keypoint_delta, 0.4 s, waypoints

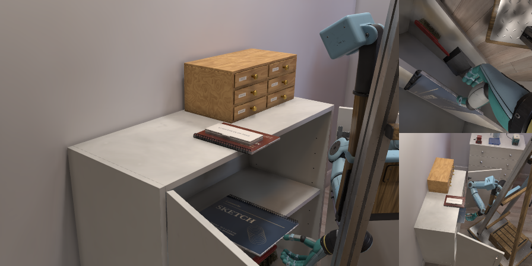R 284 837 1214, -86 0 52, 1 100 1, 40, tips 15 20 124, 21 74 125, 4 75 125, -13 75 121, -27 77 110. Camera 1270, 0 35 94, 100 0 0

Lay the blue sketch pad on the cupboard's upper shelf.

R453497515514508523518517518t500500500i500500500m500500500l500500500
